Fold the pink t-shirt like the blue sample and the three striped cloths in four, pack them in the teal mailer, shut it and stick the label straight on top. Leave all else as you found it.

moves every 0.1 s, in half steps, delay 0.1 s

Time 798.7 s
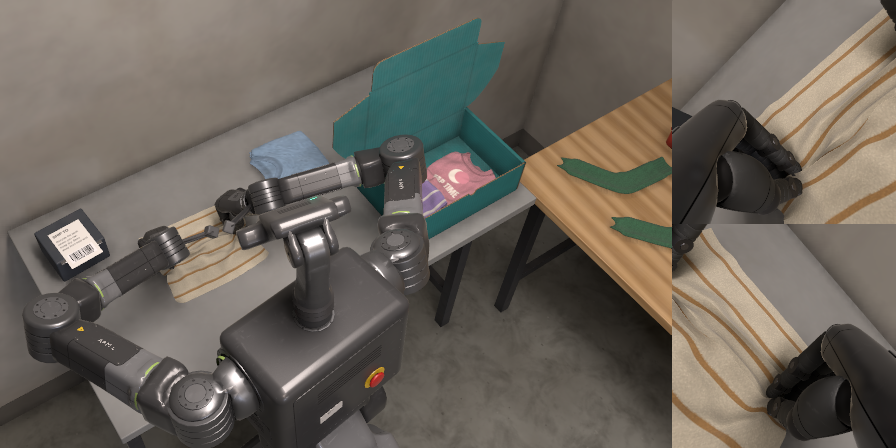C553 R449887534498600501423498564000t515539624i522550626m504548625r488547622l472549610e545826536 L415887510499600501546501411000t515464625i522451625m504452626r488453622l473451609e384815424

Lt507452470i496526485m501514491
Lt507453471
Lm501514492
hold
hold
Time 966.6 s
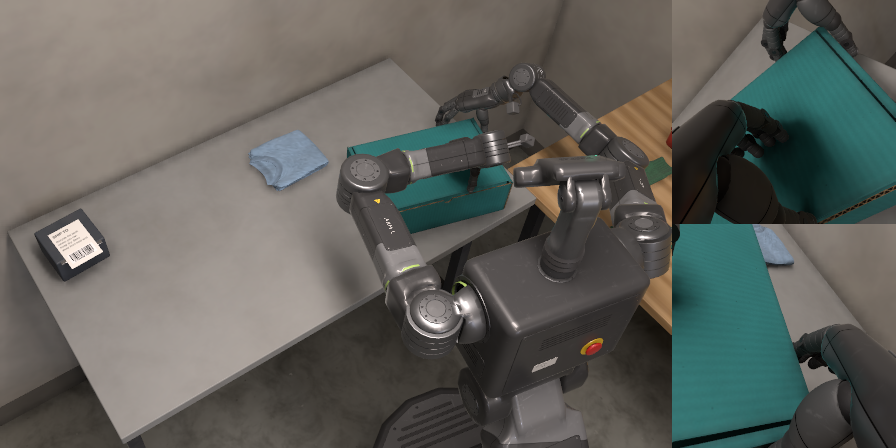C553 R589871602487598489404490524096t515488623i521597626m504606625r487607621l472603603e666832544 L584860558502600495535495406063t516488626i521412626m504407625r488410622l472408608e521805500

L502504496489502495500t499513499i500493499m500497500r500493500
L500502496491502496500i500491499m500496500l501498499
L500500496i500491498m500496500
Ri500498500 Li500497499m500496500l500499500
Li500501500m500496500
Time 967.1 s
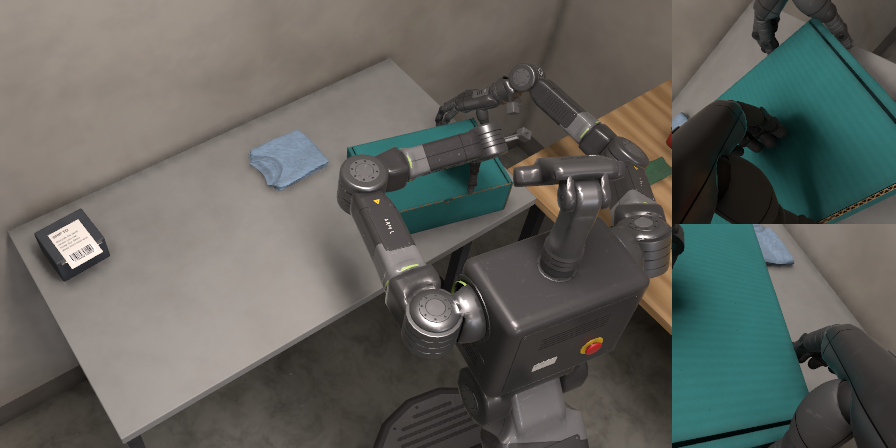C553 R590871602487598489404490524096t515488623i520596626m504606625r487607621l472603603e666832544 L584860557503599490534489406083t515502625i521403625m504405625r488404622l473405607e521805501

Ri501498501 Lm500496500
Ri501497501 Ll500498500
Ri501497501 Lm500496500
Ri501498500 Lm500495500
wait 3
Lm500496501
Ri501498501
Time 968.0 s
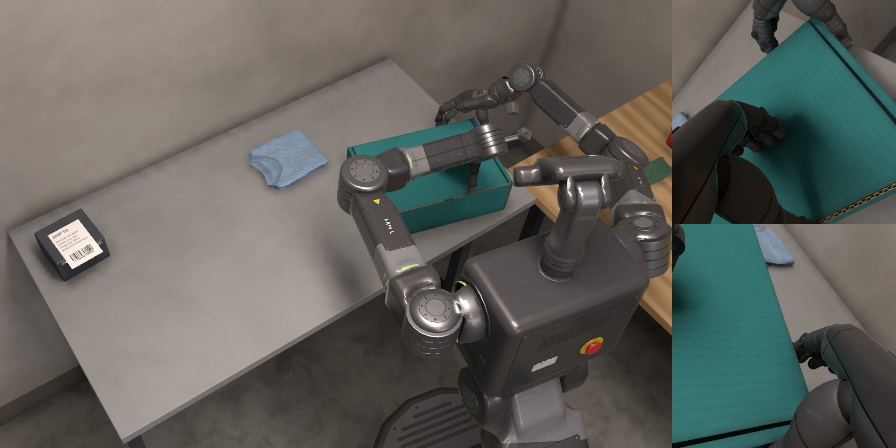C553 R589871602487598489404490524096t515488623i521596626m504606625r487607621l472603603e666832544 L584860557503599490534489406083t515502625i521404625m504404625r488404622l473405607e521805501

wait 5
Lm499497500
Ri501498500 Lm499498500
hold
Ri501499500 Lm500498500
hold
hold
Ri500498501
hold
hold
Lm500499500
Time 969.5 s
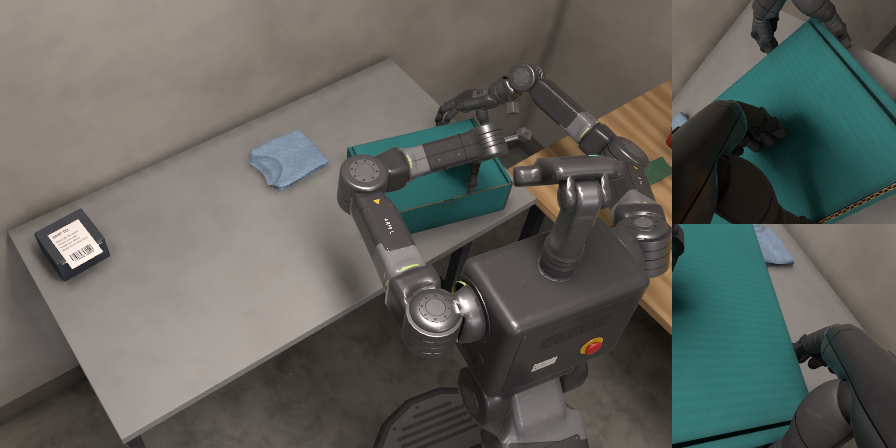C553 R589871602487598489404490524096t515488623i520596627m504606625r487607621l472603603e666832544 L584860557503599490534489406083t515502625i521404625m504403625r488404622l473405607e521805501

Ri501499500
hold
Ri501500500
hold
hold
Ri501500500
hold
Lm500499500
Lm499500500
Ri500501500 Lm499500500
Lm500500501
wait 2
L499500497
Lm500501500
Ri500501499
Lm500500499
hold
Ri500505499
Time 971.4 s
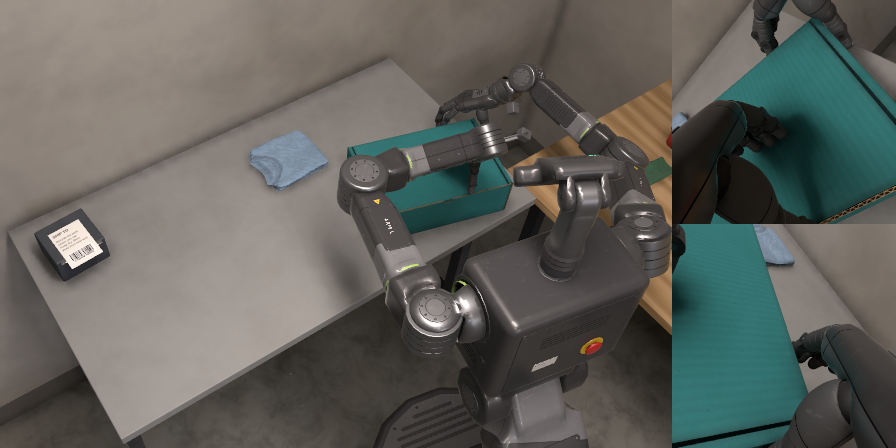C553 R589871602487598489403490524096t515488623i521599625m504606625r487607621l472603603e666832544 L584860557503599490534489406083t515502625i521404625m504404625r488404622l473404607e521805501

Ri500506499 Lm500501500
hold
Lm500501501
hold
hold
hold
hold
Lm500501500
hold
Lm500502500
hold
hold
hold
hold
Lm500501501
hold
hold
hold
hold
hold
hold
hold
Lm500501500
hold
hold
hold
hold
hold
hold
Lm501500500
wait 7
Lm500501500
hold
hold
hold
hold
Lm499500500
hold
hold
hold
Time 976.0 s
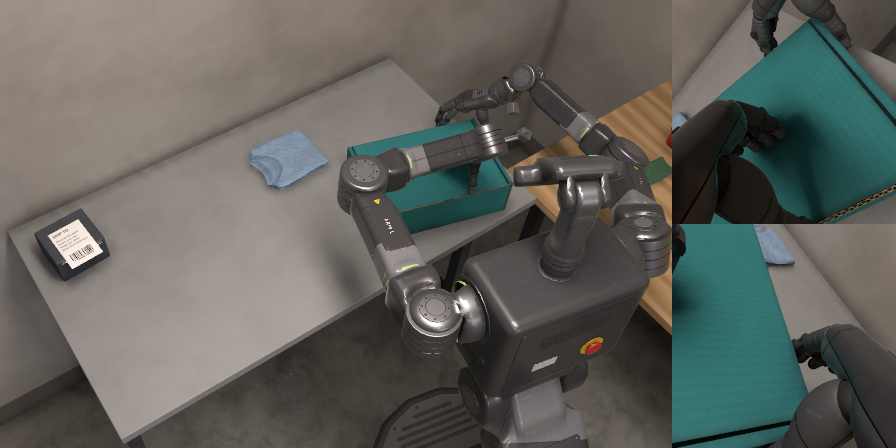C553 R589871602487598489403490524096t515488623i521605624m504606625r487607621l472603603e667832544 L584860557503599490534489406083t515502625i521404625m504404625r488404622l473404607e521805501

hold
hold
Lm501500500
hold
hold
Lm500500501
hold
hold
hold
hold
Lm500499500
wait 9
Lm499499500
hold
hold
Lm500499500
hold
hold
hold
hold
hold
hold
R499494497 L499496497t500499500i500502500m500501500r500502500l500502501
R500490500 L499490497t500494500i500508500m500507500r500507500l500507502
R501482503 L499480497t500489500i500512500m500512500r500512500l500511502
R501476503500502500500 L499470497502500501500t500489500i500512500m500512500r500512500l500511501e500478500
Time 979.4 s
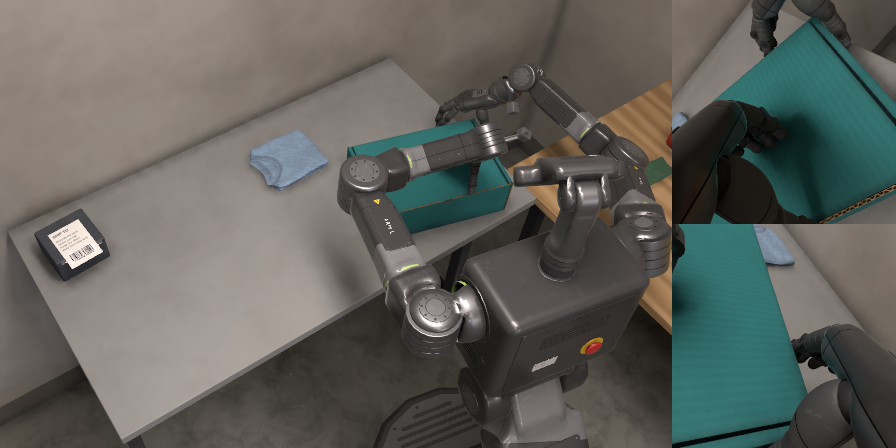C553 R590870603487598489403490524096t515488623i521605624m504606625r487607621l472603603e666832544 L584860557504599490534489407074t515498625i521409625m504408625r488408622l473410609e521805500

R500468504 L498460495504500502500t500490500i500512500m500512500r500512500l499512500
R504462506e500478506 L496454494506500502500t500490500i500512500m500512500r500512500l499510500
R506458507e500474506 L494452493506500500500t500490500i500507500m500511500r500510500l500505500
R508460507 L488456493508498501500t500491500i500505500m500505500r500505500l500503500
R510464506 L469458487509498504500t500497500i500503500r500503500
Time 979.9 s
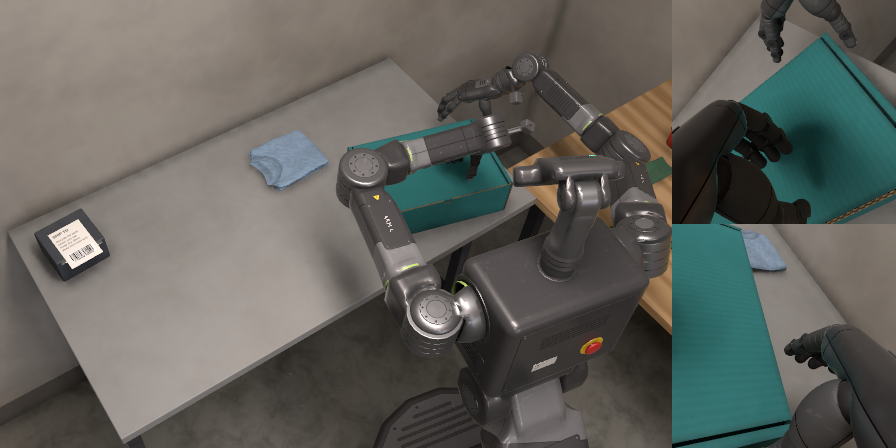C553 R591862605487598489404490525096t515488623i521605624m504606625r487607621l472603603e666827545 L583849557503600494534494406038t515480625i521427625m504428625r488427622l472425609e519798500

R513466505502500501500 L447460483511498505500t501483496i500512498m500506499r500501500
R514468503503498499500 L419464476513498505500t500499500i500501500m500501500
R514468502 L401466473515496506500t500501500
R513470501503496499500 L389472470517496507500e411482438
R512474498 L389478470517496507500
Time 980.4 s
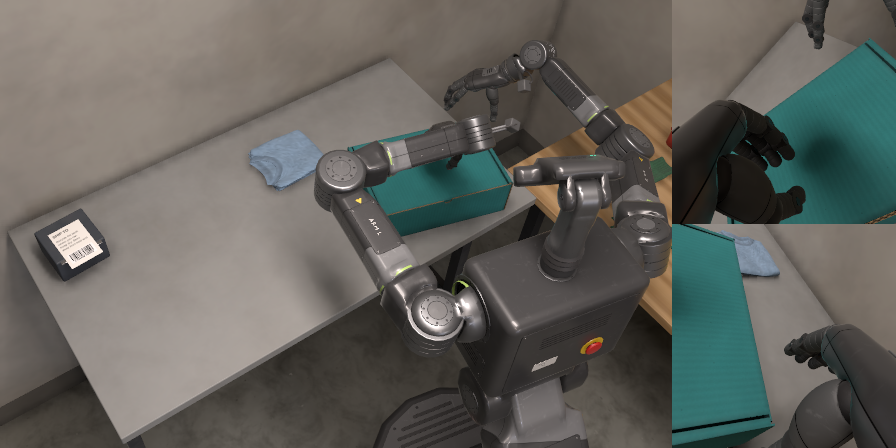C553 R594854606487599490403490523096t515488623i521605624m504606625r487607621l472603603e668824546 L564841553498600506537506407032t515476624i521429625m504429625r488428622l472426609e503794490

R510478497 L392486473517496507500t500501500
R508480497502498501500 L400494476517496507500
R505482498 L404500480516496509500
R504482495503498499500 L406502481516496509500e442510431
R504482495503498499500 L405504483516498509500e447512429
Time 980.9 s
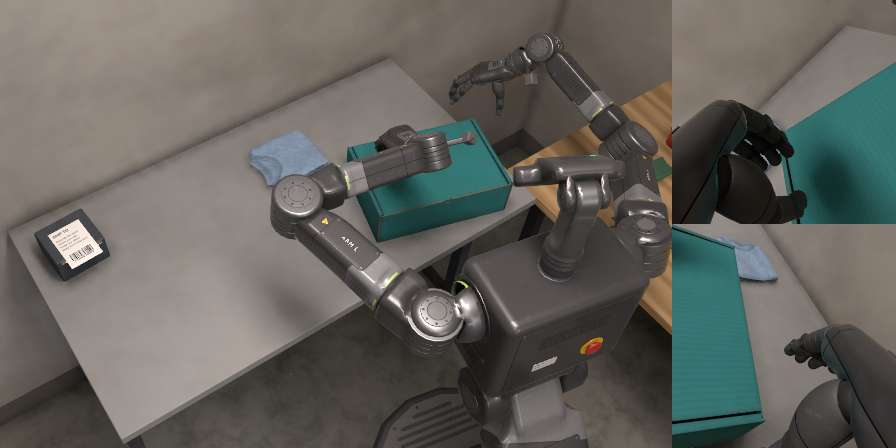C553 R596850606487599491403489522096t515488623i521605624m504606625r487607621l472603603e669822546 L539840548492598520539522410033t515477624i521429625m504429625r488428622l472426609e485795473

R505484493 L405504485519498508500e447518422
R504486495503498499500 L404508487520498508500e456522424
R502486494 L404508487520496508500e462520424
R502488494 L404512487518496509500
R502488494500498500500 L407512490518496509500
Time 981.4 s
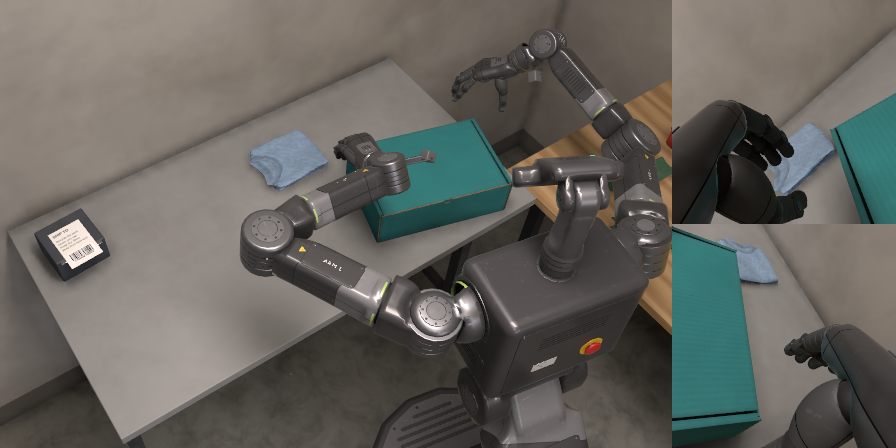C553 R597847606488599493403490520096t515488623i521605624m504606625r487607621l472603603e670821546 L517841547485593533539537415033t515477624i521429625m504429625r488428622l472426609e474800454

R504488495502498501500 L407514490518498509500
R504488495 L407514490518498509500
R504490495503498499500 L409516491518498509500e484520433
R504490495 L409518491519498508500e490520440
R503490497 L411522492519498508500e492518445
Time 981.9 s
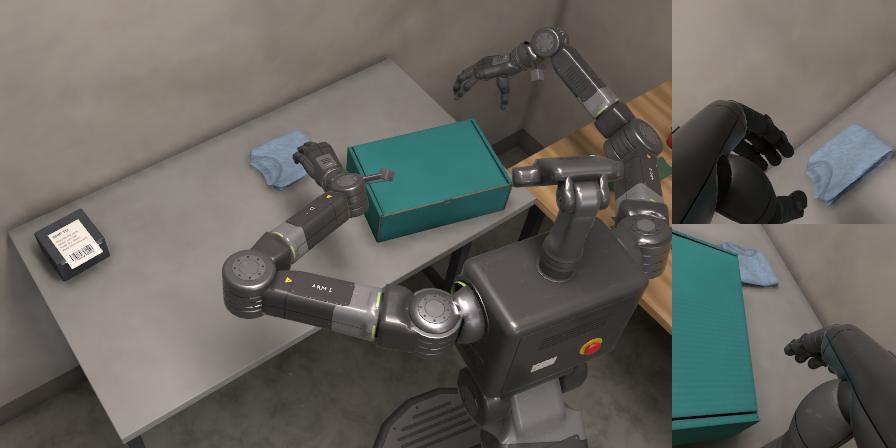C553 R598845605488599494402490519096t515488623i521605624m504606625r487607621l472603603e671820546 L494845546478586546537551423033t515477624i521429625m504429625r488428622l472426609e469806437

R503492497 L411526492517496507500
R503492497502498501500 L412530494516496509500
R503492497 L413534495516498509500
R503492497 L418534495516498509500
R503492497 L424534495514498508500
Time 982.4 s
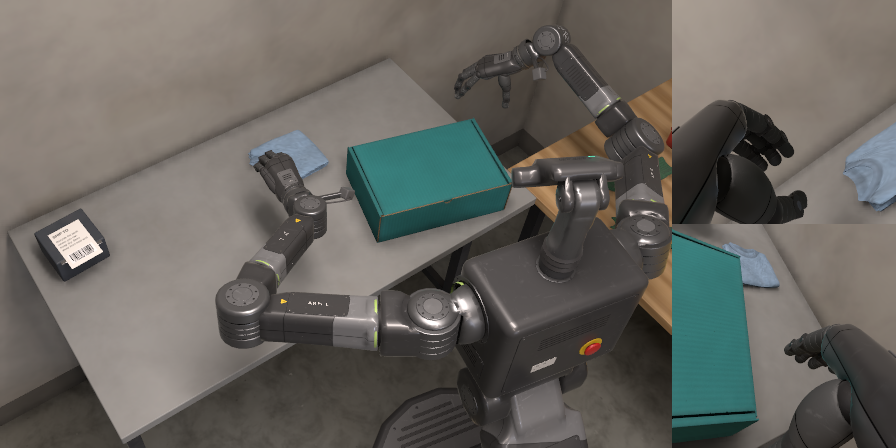C553 R598844605488599494402490517096t515488623i521605624m504606625r487607621l472603603e671820546 L472852545471577557535564431033t515477624i521429625m504429625r488428622l472426609e468812428

R503494497 L439528497513498505500
R503496497 L451524497509498504500
L467514497
L479508498503500503500
hold
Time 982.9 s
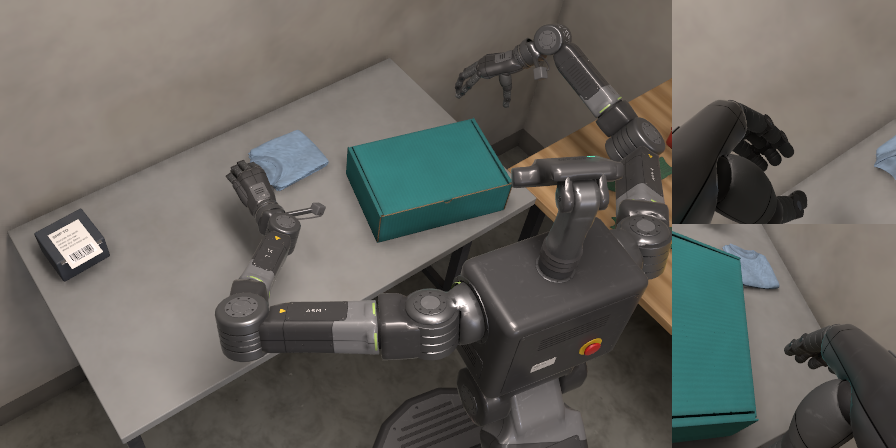C553 R598843604488599495402490517096t515488623i521605624m504606625r487607621l472603603e672820546 L459859545468572562533570437033t515477624i521429625m504429625r488428622l472426609e469816426

L498498499502500501500
hold
hold
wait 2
R503496499 L504496500e500494506
R504496500
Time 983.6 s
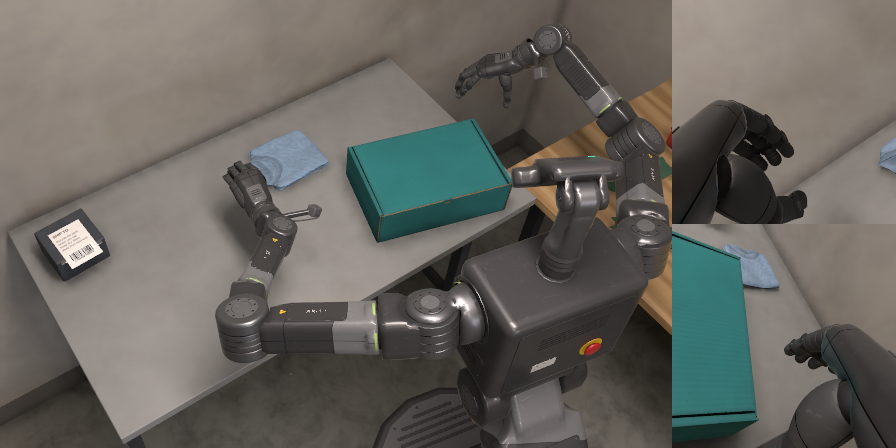C553 R599843604489599494402490517096t515488623i521605624m504606625r487607621l472603603e672820546 L458859545468571563533571437033t515477624i521429625m504429625r488428622l472426609e469815426

hold
hold
hold
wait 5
B500505503
B500516508
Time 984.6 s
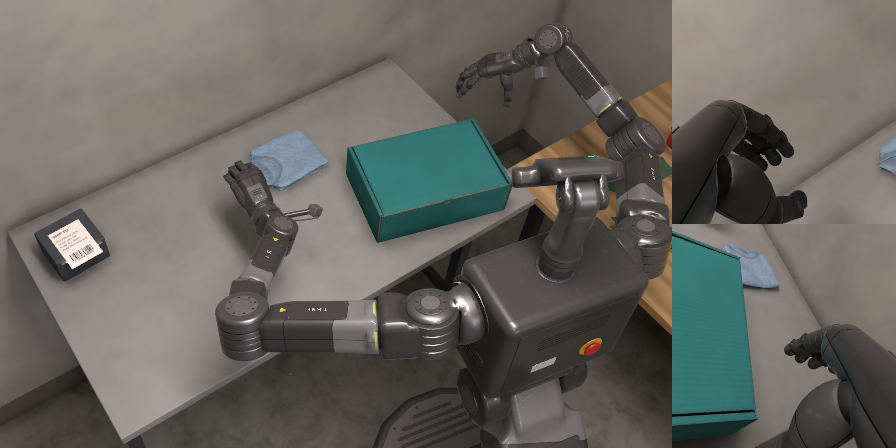C553 R597843604488599494402489517096t515488623i521605624m504606625r487607621l472603603e671819546 L457858544467571563533571437033t515477624i521429625m504429625r488428622l472426609e468815426

B500528514
B500539519
B500548524
B500555528
B500559530
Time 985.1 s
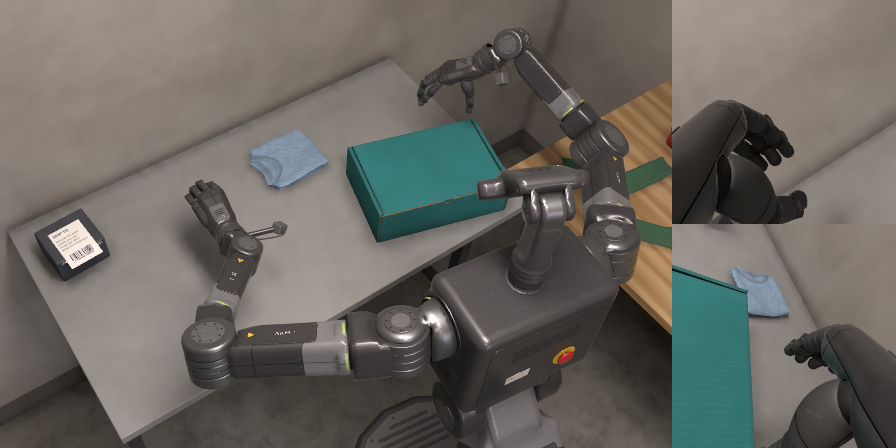C553 R561843593489599493401490509096t515488623i521605624m504606625r487607621l472603603e643819542 L427859521462571560538571440033t515477624i521429625m504429625r488428622l472426609e450815407

B500560531
B500560530
B500556529
B500549525
R506500500 B500541521
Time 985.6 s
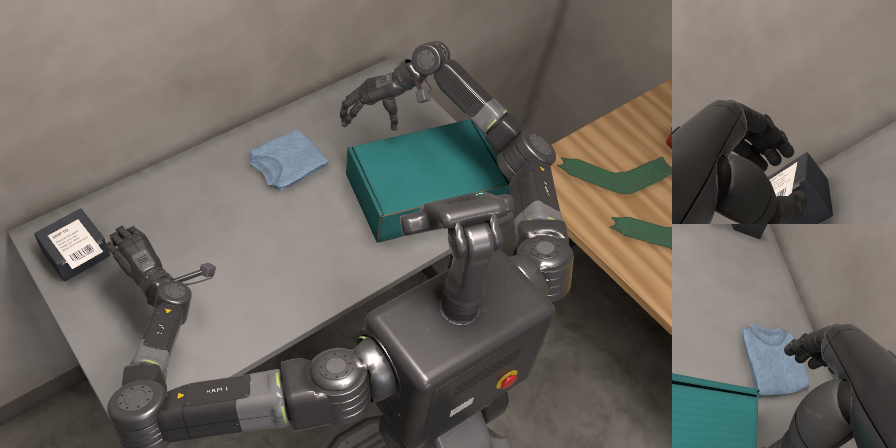C553 R521843576490599493401490499096t515488623i521605624m504606625r487607621l472603603e604820533 L394859492457571556544571444033t515477624i521429625m504429625r488428622l472426609e427815378

B500531515
B500519510
hold
hold
B500500500
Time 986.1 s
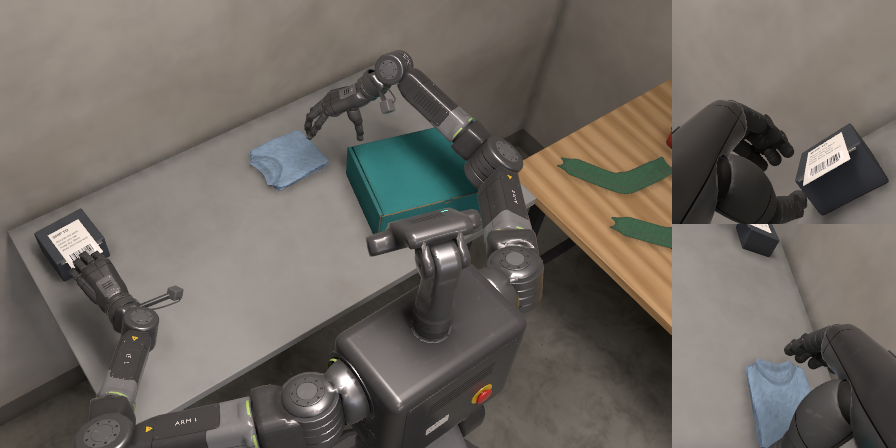C553 R510843571490599492401489496096t515488623i521605624m504606625r487607621l472603603e593820529 L386858483455571554545571446033t515477624i521429625m504429625r488428622l472426609e420815369

hold
hold
hold
hold
hold
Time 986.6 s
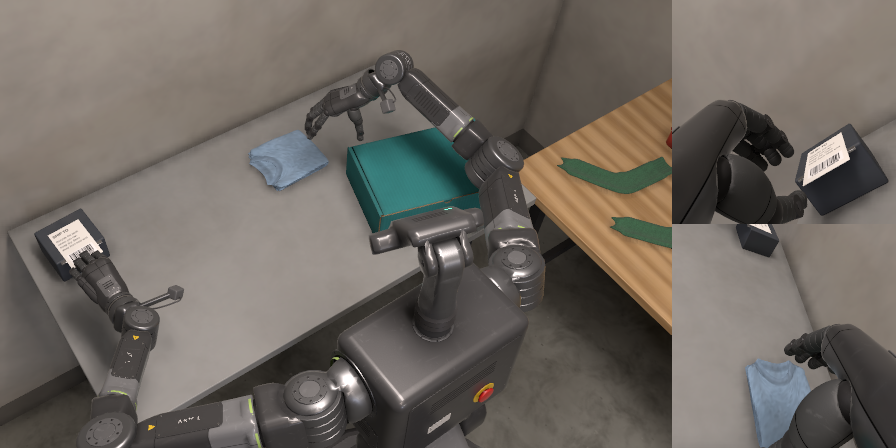C553 R509843570490599492401490496096t515488623i521605624m504606625r487607621l472603603e593820529 L385859482455571554545571446033t515477624i521429625m504429625r488428622l472426609e420815368

hold
hold
hold
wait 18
L502500501502500501500
L501506503503500503500
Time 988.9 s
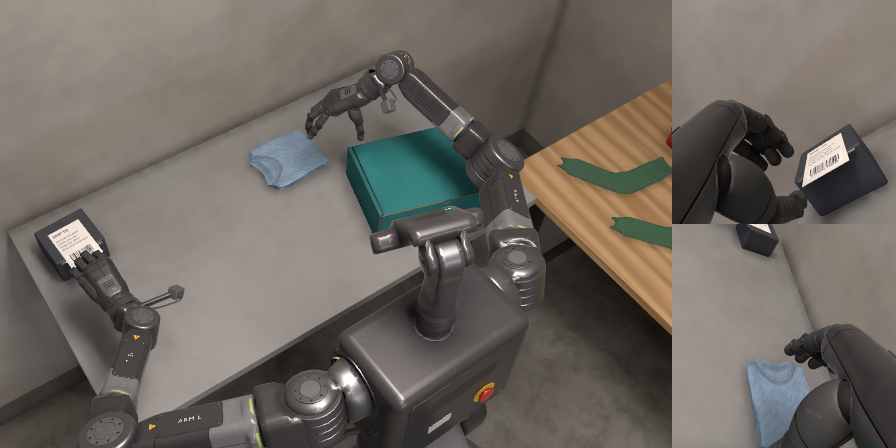C553 R509843570490599492401490496096t515488623i521605624m504606625r487607621l472603603e593820529 L385859482455571555545571446033t515477624i521429625m504429625r488428622l472426609e420815369

L501514509506500507500
L498520514510500508500
L496528520514500512500
L493532523515500515500
L491532529515500515500
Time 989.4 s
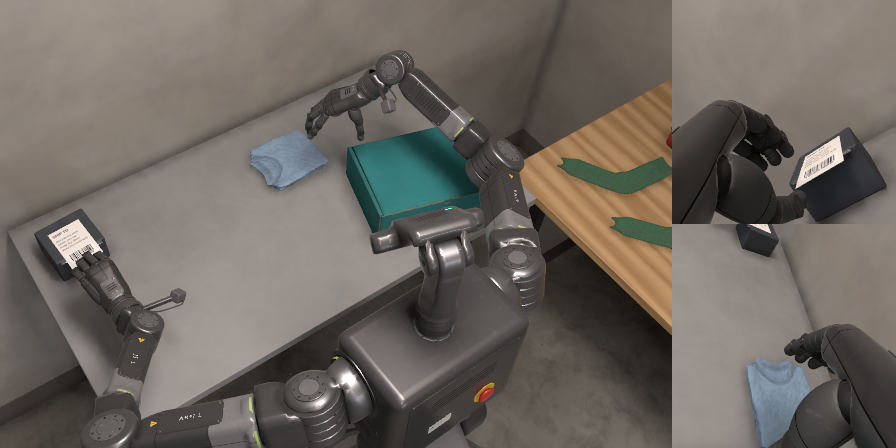C553 R509843570490599492401490496096t515488623i521605624m504606625r487607621l472603603e593820529 L384864486449562560539579452033t515477624i521429625m504429625r488428622l472426609e421822374

L486530529516500513500
L481528531516500513500
L476526531514500512500
L475518531511500509500e507526552
L475512531507500505500
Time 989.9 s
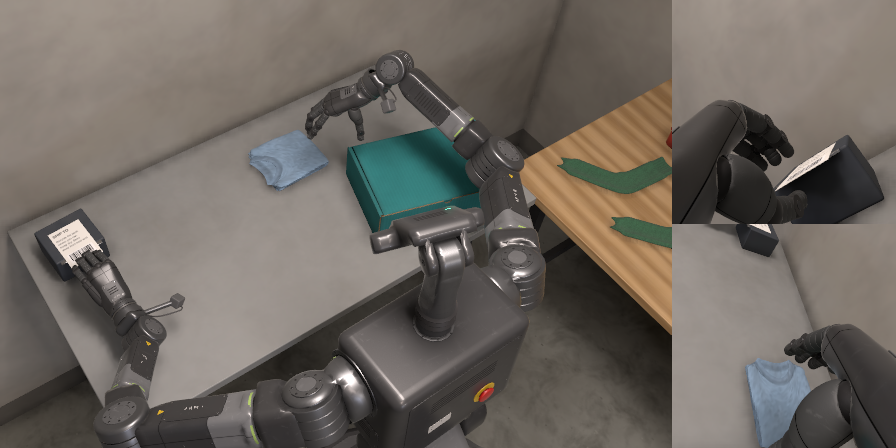C553 R509843570490599492401490496096t515488623i521605624m504606625r487607621l472603603e593820529 L379871494444550567531587462033t515477624i521429625m504429625r488428622l472426609e423831385

L475504529503500503500
L478500528
L481496520
L487496516
L492496510
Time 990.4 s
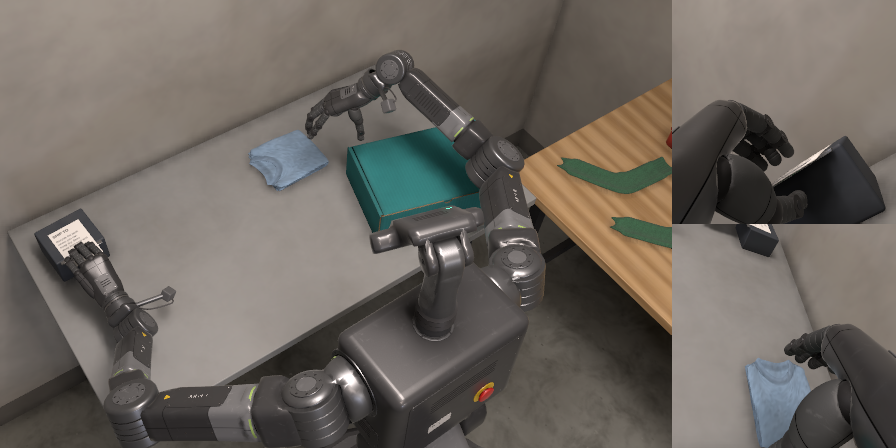C553 R509843570490599492401490496096t515488623i521605624m504606625r487607621l472603603e593820529 L373872501444547568530588464033t515477624i521429625m504429625r488428622l472426609e424833393

L495498507
hold
hold
hold
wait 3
L499498497
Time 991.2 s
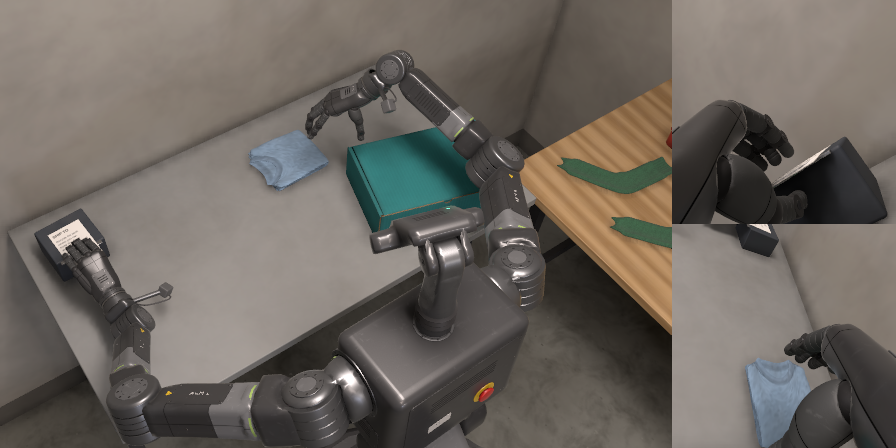C553 R509843570490599492401490496096t515488623i521605624m504606625r487607621l472603603e593820529 L372872502444547568530588464033t515477624i521429625m504429625r488428622l472426609e424833394

hold
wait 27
Lt500499500i500502500m500502500r500502500l500502500
Lt500496500i500505500m500505500r500505500l500505500
Li500505500m500505500r500505500l500505500
Lt500496500i500505500m500505500r500505500l500505500
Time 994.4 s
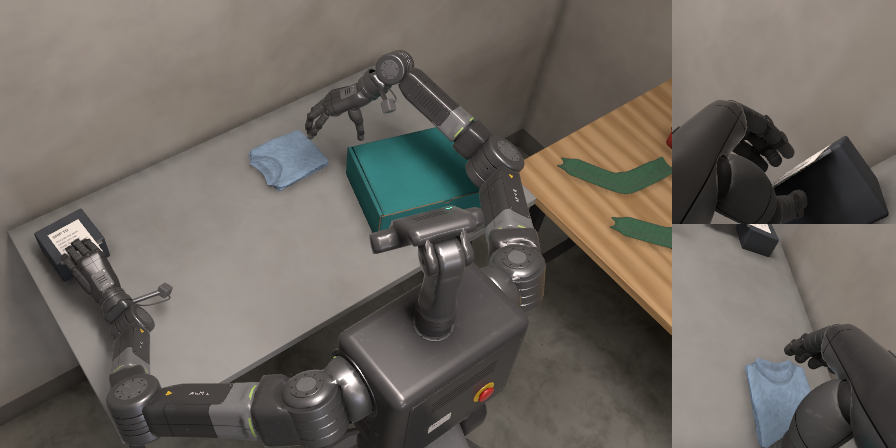C553 R509843570490599492401490496096t515488623i521605624m504606625r487607621l472603603e593820529 L372872502444547568530588464028t515475624i521432625m504432625r488432622l472430609e424833394

Lt500496500i500505500m500505500r500505500l500505500
Li500505500m500505500r500505500l500505500
Lt500496500i500505500m500505500r500505500l500505500
Lt500496500i500505500m500505500r500505500l500505500
Lt500496500i500505500m500505500r500505500l500505500
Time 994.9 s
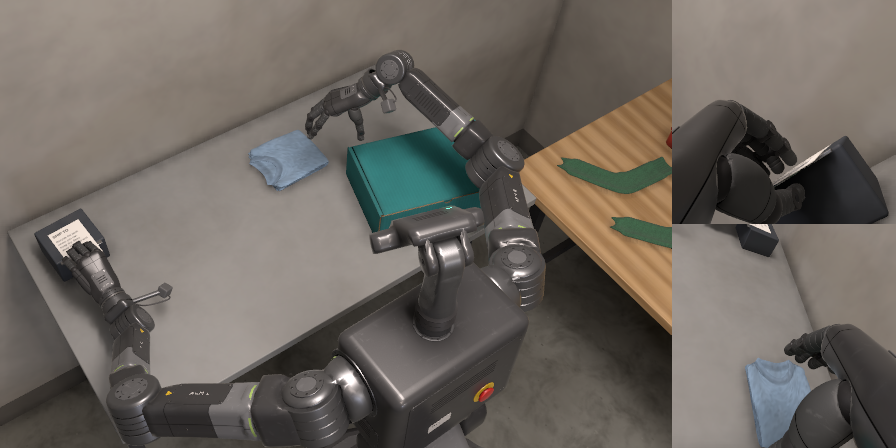C553 R509843570490599492401490496096t515488623i521605624m504606625r487607621l472603603e593820529 L372872502444547568530588464013t515469624i521441626m504441625r488440622l472438609e424833394

Lt500496500i500506500m500505500r500505500l500505500
Lt500496500i500506500m500505500r500505500l500505500
Lt500496500i500506500m500505500r500505500l500505500
Lt500496500i500501499m500500499r500504500l500504500
Lt500496500i500500499m500499499
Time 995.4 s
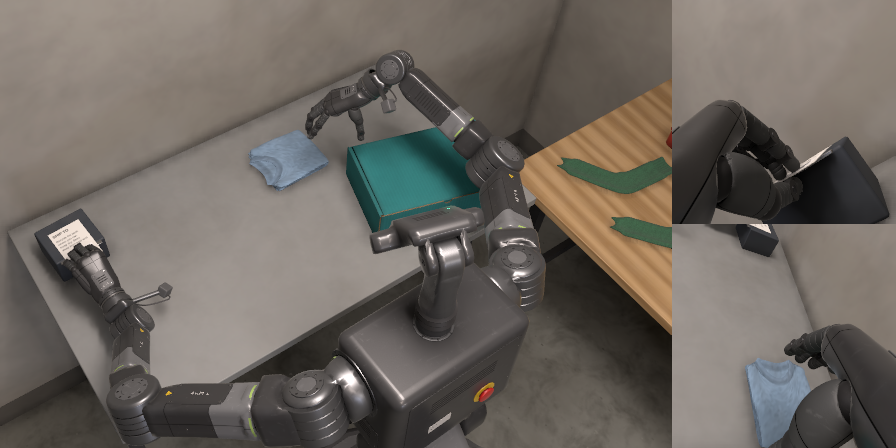C553 R509843570490599492401490496096t515488623i521605624m504606625r487607621l472603603e593820529 L372872502443547568530588464003t515464624i521446627m504446626r488447622l472445609e424833394

Lt500494498i500507498m500504499r500505500l501505500
Lt501486495i499510496m500506498r500503499
Lt502479491i499514494m501508497r500504498
Lt502481492m501506497r501505497
Li499515494m501507497
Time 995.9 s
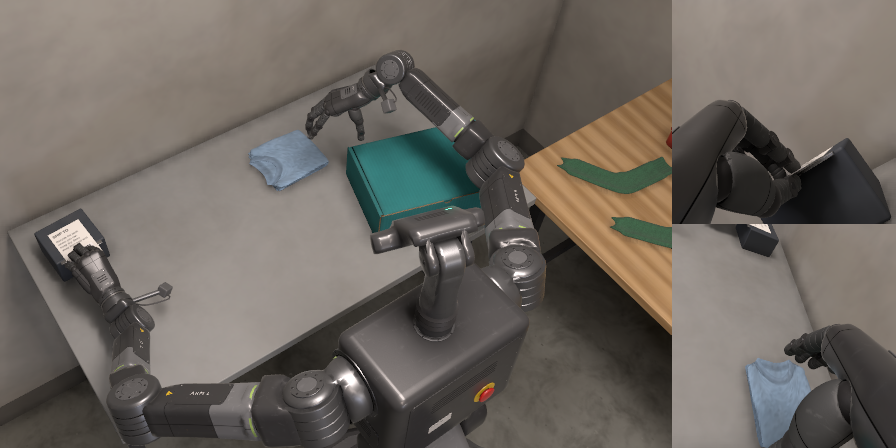C553 R509843570490599492401490496096t515488623i521605624m504606625r487607621l472603603e593820529 L372871502443546568529589464000t515460623i522448626m504448625r487449622l473451609e424833394

Lr501504498
hold
Li495514494
hold
hold
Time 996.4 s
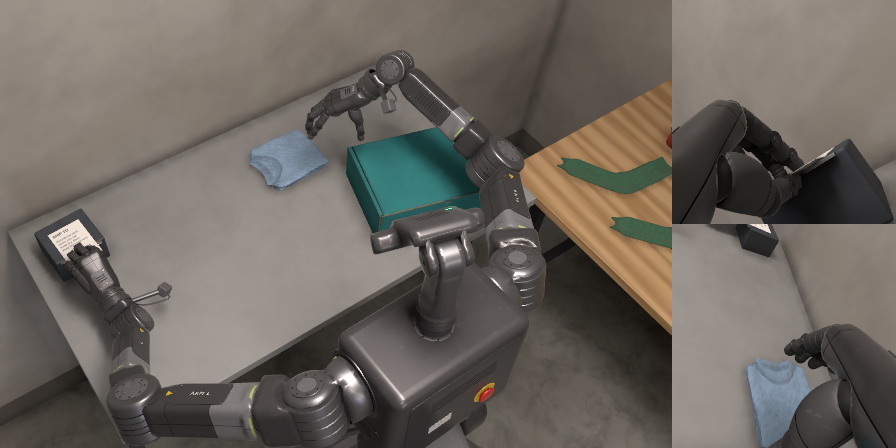C553 R509843570490599492401490496096t515488623i521605624m504606625r487607621l472603603e593820529 L372871502443546568529589464000t515460623i522449626m505448625r488450622l473451609e424833394

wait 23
Lt503483493m500507496r501504498
hold
L503502499
L503500499
L501496498
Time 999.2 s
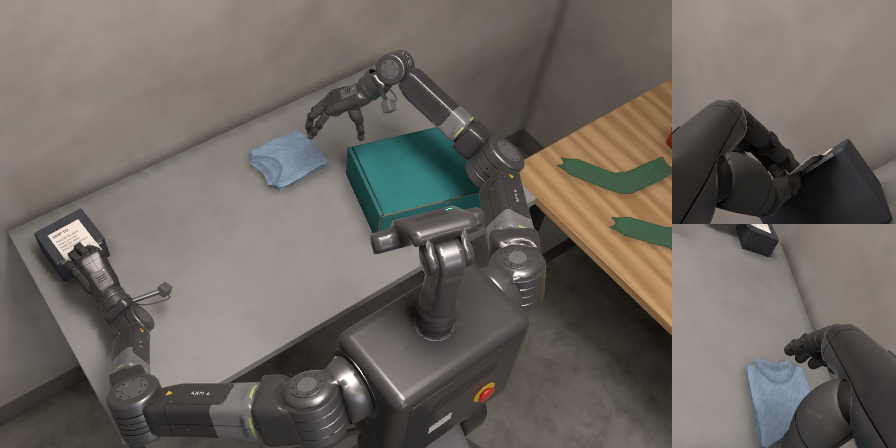C553 R509843570490599492401490496096t515488623i521605624m504606625r487607621l472603603e593820529 L372871502443546568529589464000t515460623i521449626m504448625r488450621l473451609e424833394

L500490500
L499484502
L498478504
L498476506
L496474505
